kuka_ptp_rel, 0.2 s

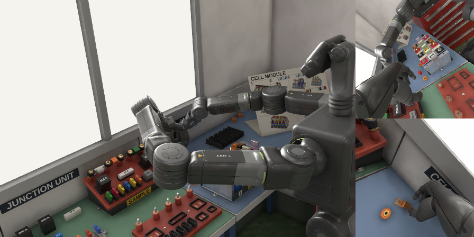R joints 89 -1 -98 37 75 -50 33, 698 15 906, 0 0 -100, 97 24 0, 12, tips 15 28 124, 16 67 125, 7 43 74, -10 40 66, -22 39 60. L joints 105 53 -92 83 128 -79 -59, 488 233 1056, 0 0 -100, -1 100 0, 24, tips 15 -19 124, 15 -74 126, 6 -43 74, -10 -40 66, -22 -39 59. Torso joints 284. Base. Camera -412 1020 1724, 68 -61 -41, -69 -72 -8

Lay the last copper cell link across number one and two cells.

R: PTP_REL {A1 -1.05, A2 -0.42, A3 -0.04, A4 -1.03, A5 -0.36, A6 0.90, A7 -0.33}
R: GRIP(16.9)
R: SET_thumb({thumb_x -0.1, thumb_y -4.6, thumb_z 0.0})
R: SET_index({index_x 0.1, index_y 4.2, index_z 0.1})
L: GRIP(24.6)
